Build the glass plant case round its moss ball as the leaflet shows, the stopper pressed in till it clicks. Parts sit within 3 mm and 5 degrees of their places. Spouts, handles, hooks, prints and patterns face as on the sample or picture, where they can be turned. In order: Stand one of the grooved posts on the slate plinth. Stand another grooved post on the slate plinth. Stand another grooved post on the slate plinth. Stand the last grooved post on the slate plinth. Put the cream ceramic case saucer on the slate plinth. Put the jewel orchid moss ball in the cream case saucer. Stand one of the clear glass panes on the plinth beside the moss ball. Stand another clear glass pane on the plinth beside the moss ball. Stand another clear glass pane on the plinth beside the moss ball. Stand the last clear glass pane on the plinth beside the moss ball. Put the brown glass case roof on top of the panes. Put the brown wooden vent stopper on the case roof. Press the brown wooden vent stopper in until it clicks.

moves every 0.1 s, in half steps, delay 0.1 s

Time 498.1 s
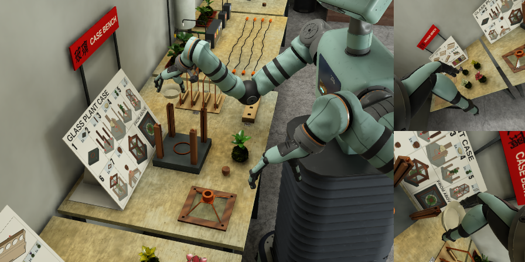C538 R475699562502597526401500510076t513497604i518585606m503586605e543708572 L539660414500600500600500508081t513510603i518411604m503411605e621651387

R536516407500480500500
R531532422500482500500
R525550439498484499500
R515574463498490499500
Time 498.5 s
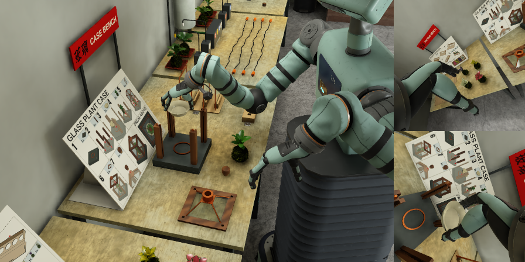C538 R481706543499597526400500496076t514497604i518585606m503586606e549712567 L539660414500600500600500508081t513510603i518411604m503411605e621651387

R507590486498496499500e516524558
R503594499e501512583
R502592505e498504578
R502572507e504502550
